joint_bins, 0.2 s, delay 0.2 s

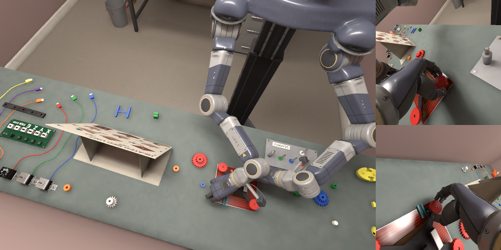R joints -14 52 -40 48 -7 -92 90, 611 -37 46, 1 0 -100, 65 -76 0, 35, tips 14 21 124, 24 71 125, 6 71 125, -10 43 56, -22 42 51. L joints 37 63 -87 69 101 -75 -83, 473 101 46, 0 -1 -100, 33 94 -1, 35, tips 16 -21 124, 24 -71 125, 6 -72 125, -10 -43 56, -22 -41 51. Torso joints 621. Base. Camera 789 -143 921, -45 -12 -88, -32 95 3

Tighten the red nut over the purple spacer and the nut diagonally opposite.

128 128 128 128 128 128 128 90 126 116 130 129 135 130 128 134 130 128 128 128 128 128 128 128 128 128 128 128 128 129 90 128 140 130 129 121 130 128 121 130 128 128 128 128 128 128 128 128 128 128
